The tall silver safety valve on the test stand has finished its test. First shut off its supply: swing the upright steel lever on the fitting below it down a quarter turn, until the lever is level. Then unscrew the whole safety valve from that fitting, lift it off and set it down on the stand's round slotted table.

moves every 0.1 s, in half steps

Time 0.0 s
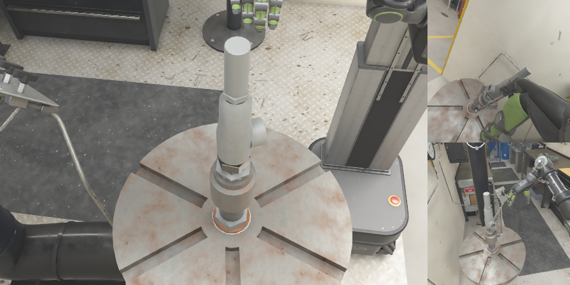C556 R521608389500600500486500401083t516498613i525600610m507602614r489602610l471598591e588597421

R503498500
R503502500497496506500t500506500i500495502m500494500r500494501l501496502
R503510500493492513500t500512500i500490503m500488500r500489501l501492504
R504518499487484524500i500490503m500488500r500489501
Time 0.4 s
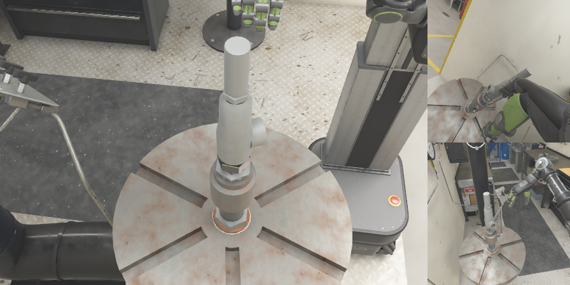C556 R521609389495600497490497401072t516506614i525594612m506594614r489593611l471592594e590597421

R506524497483478534500t500511500i500490502m500488500r500488500l500493503
R504530496477472542500t500510500i500489502m500488500r500489500l500492503
R504534496475468546500t500510500i500490501m500495500r500495500l500492503
R501536496474468548500t500503500i500498500m500495500r500496500e540506495
